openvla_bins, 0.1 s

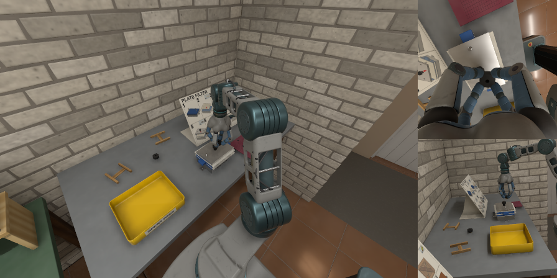R 48 12 818, 0 76 65, -37 61 -70, 28, tips 0 -24 155, 24 0 156, 0 24 156, -24 0 156. Base. Camera 704, 0 -75 -66

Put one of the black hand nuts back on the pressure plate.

135 121 139 128 120 121 21 128 128 128 128 128 128 128 128 128 128 128 128 128 128 128
